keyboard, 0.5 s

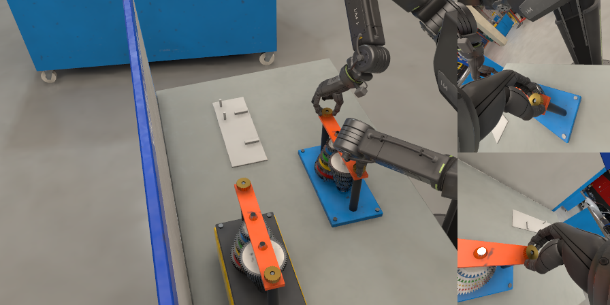R 203 874 1039, 1 100 -1, -94 2 35, 22, tips 10 22 104, 20 57 105, 4 57 105, -8 35 48, -18 35 43. L 249 874 821, -1 100 -1, -37 -1 -93, 22, tips 16 -23 104, 20 -56 105, 5 -57 105, -8 -35 48, -18 -34 43. Base. Camera 1047, -6 70 72, 100 8 0

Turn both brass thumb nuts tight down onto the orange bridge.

R> d1 i1 e22 x15 thumb 1 1 0 ring -1 1 -1 little 0 1 0 L> r1 e24 x15 thumb -1 0 0 index 0 -1 0 ring -1 -2 -1 little 0 -1 -1
